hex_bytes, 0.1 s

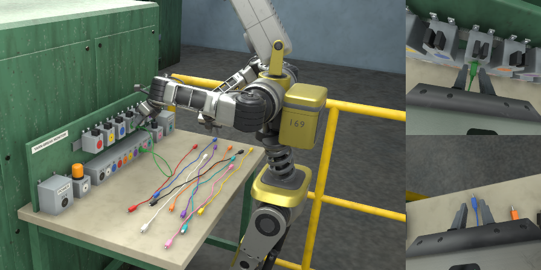R 97 753 1862, 23 81 54, 92 -1 -38, 29. L -232 629 1606, -54 81 23, 39 0 92, 26. Base. Camera 809, 2 38 92, 100 -6 0

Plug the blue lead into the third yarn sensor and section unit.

800800800800800800BD77FD8047EE800800800C47800800800
